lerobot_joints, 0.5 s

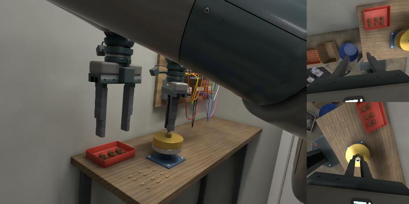R joints 105 28 -99 114 -79 83 -152, 522 -84 131, 0 0 -100, 83 -56 0, 18. L joints 117 43 -107 119 108 -82 71, 511 198 178, 0 0 -100, -2 -100 0, 69. Torso joints 573. Base. Camera 125 545 349, 60 -78 -18, -78 -62 9
{"right_j1.pos": 105.5, "right_j2.pos": 28.3, "right_j3.pos": -99.4, "right_j4.pos": 114.1, "right_j5.pos": -78.6, "right_j6.pos": 82.7, "right_j7.pos": -151.9, "right_grip.pos": 14, "left_j1.pos": 117.2, "left_j2.pos": 42.5, "left_j3.pos": -107.0, "left_j4.pos": 118.9, "left_j5.pos": 108.2, "left_j6.pos": -82.5, "left_j7.pos": 70.8, "left_grip.pos": 54, "t1.pos": 572.7, "forward.pos": 0.0, "left.pos": 0.0, "turn_left.pos": 0.0}

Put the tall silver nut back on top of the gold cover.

{"right_j1.pos": 104.7, "right_j2.pos": 28.2, "right_j3.pos": -99.8, "right_j4.pos": 114.1, "right_j5.pos": -79.5, "right_j6.pos": 82.3, "right_j7.pos": -151.7, "right_grip.pos": 0, "left_j1.pos": 117.2, "left_j2.pos": 42.5, "left_j3.pos": -107.0, "left_j4.pos": 118.9, "left_j5.pos": 108.2, "left_j6.pos": -82.5, "left_j7.pos": 70.8, "left_grip.pos": 54, "t1.pos": 572.7, "forward.pos": 0.2, "left.pos": 0.1, "turn_left.pos": 0.0}
